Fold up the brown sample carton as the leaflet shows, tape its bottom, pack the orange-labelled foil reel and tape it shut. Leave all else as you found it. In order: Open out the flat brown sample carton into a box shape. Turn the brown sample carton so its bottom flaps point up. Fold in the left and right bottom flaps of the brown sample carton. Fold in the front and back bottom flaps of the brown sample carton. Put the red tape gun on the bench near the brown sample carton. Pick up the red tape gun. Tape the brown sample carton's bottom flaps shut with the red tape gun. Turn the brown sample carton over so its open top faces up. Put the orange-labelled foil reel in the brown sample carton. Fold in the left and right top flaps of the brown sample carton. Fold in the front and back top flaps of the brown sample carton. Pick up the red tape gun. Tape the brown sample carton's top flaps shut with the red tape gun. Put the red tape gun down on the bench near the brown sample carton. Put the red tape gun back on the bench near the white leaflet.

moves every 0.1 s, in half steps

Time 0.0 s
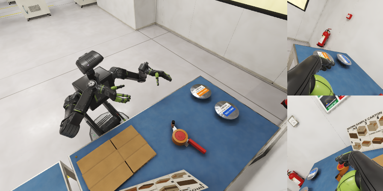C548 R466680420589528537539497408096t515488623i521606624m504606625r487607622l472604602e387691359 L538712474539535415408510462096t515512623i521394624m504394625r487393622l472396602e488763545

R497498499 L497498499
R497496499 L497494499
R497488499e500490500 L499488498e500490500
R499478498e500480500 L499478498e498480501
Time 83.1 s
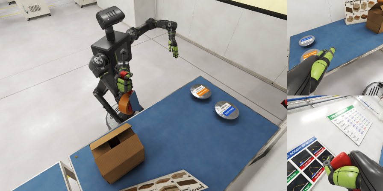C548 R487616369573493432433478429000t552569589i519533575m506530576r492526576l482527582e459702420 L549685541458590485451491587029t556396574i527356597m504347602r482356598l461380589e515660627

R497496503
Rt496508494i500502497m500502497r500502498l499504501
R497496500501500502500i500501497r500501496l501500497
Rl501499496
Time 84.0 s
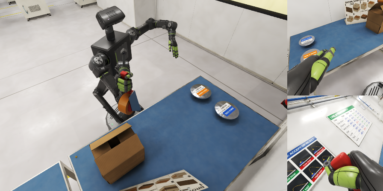C548 R487616369573493432433478430000t551569590i519533575m506531576r492526575l481527576e459702420 L549685541458590485451491587029t556396574i527356597m504347602r482356598l461380589e515660627

Rt497509493l501501496
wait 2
Rt498509493
Rr500501496
R496496501t499509492l502500498
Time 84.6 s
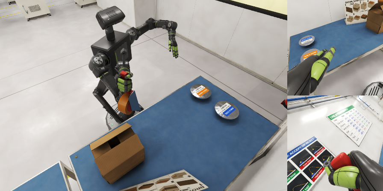C548 R487616369573493432433478430000t551568591i519533575m505531576r492526575l481527575e459702420 L549685541458590485451491587029t556396574i527356597m504347602r482356598l461380589e515660627

R494496500500500503500
hold
hold
hold
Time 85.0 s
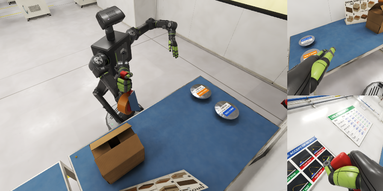C548 R487616369573493432433477430000t552569590i519533575m505531576r492527575l481527575e459702420 L549685541458590485451491587029t556396574i527356597m504347602r482356598l461380589e515660627

B500497499
B500489496
B501478493
B501466489
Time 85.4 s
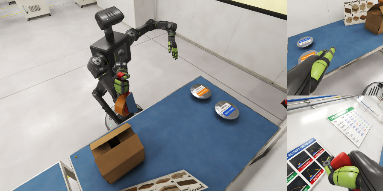C548 R482616364572493431432477431000t552569590i519533575m505531576r492527575l481527575e456702416 L547685535457589486452491587029t556396574i527356597m504347602r482356598l461380589e514660622

B501455485
B501447482
B502442481
B502440480
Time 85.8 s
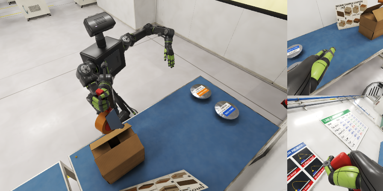C548 R461617338568493427428477435000t552569590i519533575m505531576r492527575l481527575e439702395 L535685506457590489457491590029t556396574i527356597m504347602r482356598l461380589e508660598

B501439479
R500494506501500501500 B501442480
R497494506 B501446482
B501453484
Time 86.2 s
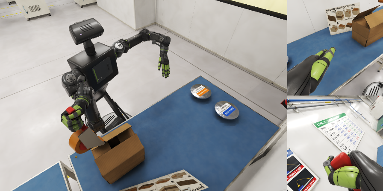C548 R438616315564494423424478439000t552569590i519533575m505531576r492527575l481527575e420701372 L522685478457590491462491592029t556396574i527356597m504347602r482356598l461380589e500660571

B501462487
B501472491
B501484495
hold
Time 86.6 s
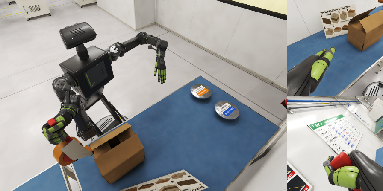C548 R428617305562494422423478441000t552569590i519533575m505531576r492527575l481527575e410701361 L516685466456590493465491593029t556396574i527356597m504347602r482356598l461380589e495660558

hold
hold
hold
hold
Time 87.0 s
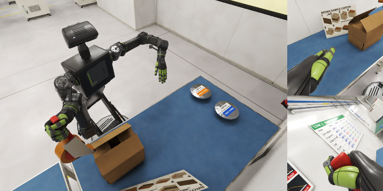C548 R430616307562494422423477441000t552569590i519533575m506531576r492527575l481527575e410701362 L517685468456589492465491593029t556396574i527356597m504347602r482356598l461380589e496660558

hold
hold
hold
hold
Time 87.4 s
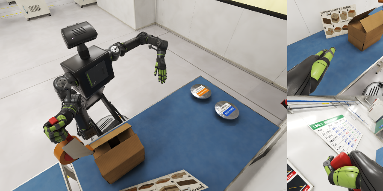C548 R429616306562494422423477441000t552569590i519533575m506531576r492527575l481527575e409701361 L516685467456590492465491593029t556396574i527356597m504347602r482356598l461380589e496660558

R499496502502502501500 L483498480498502496500
R496498499502504501500 L464498452495502493500
R495500496502504501500 L453500432493504489500
R497502497502504501500 L446500421492504488500
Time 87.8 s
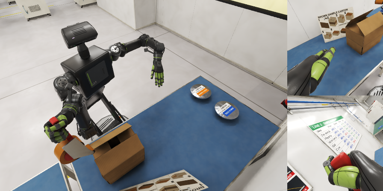C548 R429617306560494420421477443000t552569590i519533575m506531576r492527575l481527575e410701362 L509686456461592490467496594029t556396574i527356597m504347602r482356598l461380589e499663554

R497500497502506501500 L443498418492504488500
R496498499503506503500 L443498418490504487500
R497498500502506504500 L443500418490504487500
R497500500500506503500 L443500418492504488500
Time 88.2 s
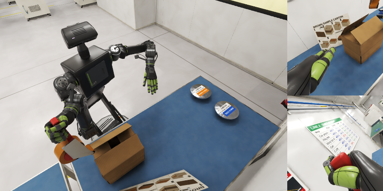C548 R429617306556496417419477446000t552569590i519533575m506531576r492527575l481527575e410701362 L498686437470594485470505595029t556396574i527356597m504347602r482356598l461380589e508670540

R496500499502506501500 L444498417492506488500
R498498499503504503500 L444498417489506488500
R498498499503504503500 L444500417489504488500
R496500499502506501500 L446500418490504487500e519512399
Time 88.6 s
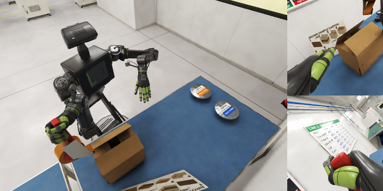C548 R429618305553497415417477449000t552569590i519533575m506531576r492527575l481527575e411701362 L486686418477595480475514596029t556396574i527356597m504347602r482356598l461380589e515676519

R494500501502506501500 L446498418490504487500
R494498501502506501500 L446498418492504488500
R496498499502504501500 L446498418492504488500
R494500498500504503500 L446500418490504487500
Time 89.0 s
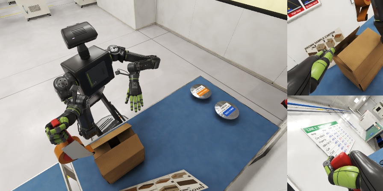C548 R428618304550498413415476452000t552569590i519533575m506531576r492527575l481527575e411701362 L475687399486596476480521596029t556396574i527356597m504347602r482356598l461380589e516677495

R494500498500504503500 L446500418489506488500
R494500498503504503500 L450500416489506488500
R490502497503506503500 L458506413492504488500
R484502492502508501500 L468514411492504488500
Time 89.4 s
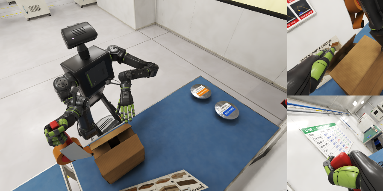C548 R426620302547499412414476455000t552569590i519533575m506531576r492527575l481527575e410701362 L466688382493595471485528595029t556396574i527356597m504347602r482356598l461380589e511678474

R474508484503510503500 L480524408491504489500
R465512479502510504500 L493534408491504489500
R461516478502508504500e465516492 L499538408491504489500e467512449
R461522478503506503500e463520495 L502542413492504491500e468510455
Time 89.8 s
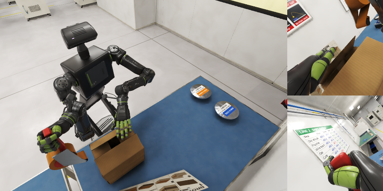C548 R418624296540501408411475461000t552569590i519533575m506531576r492527575l481527575e405704361 L464696357500594465492535593029t556396574i527356597m504347602r482356598l461380589e503681460

R466542482502506501500e461536509 L500554440492502494500
R475562487502504501500e458552522 L497566472495500496500
R485576496e455560535 L498568496497500497500
R496582502502502501500e457560545 L497566510
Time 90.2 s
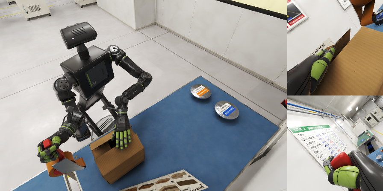C548 R413639293538501407411475463000t552569590i519533575m506531576r492527575l481527575e396714365 L463710351503593463494538592030t556396574i527356596m504347602r482356598l461380588e498687457

R501582506 L497562513
R503576505 L498560512
R508568506 L499558510t501501501l499497496
R509560508e475532539 L499554510i500502502
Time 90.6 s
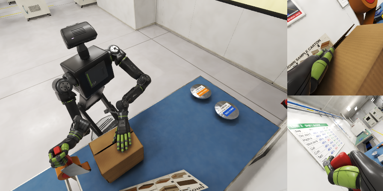C548 R414655294537501407410475464000t552569590i519533575m506531576r492527575l482527576e389725377 L462720352503592462494538592029t554395573i527356596m504347602r482356598l461380588e496695460

R514540512 L498544509t503502502
R513520513 L499538507m501500499
R511506509 L501528506i500503504m501500500
R505500504 Lt503503502i500503504m501501502
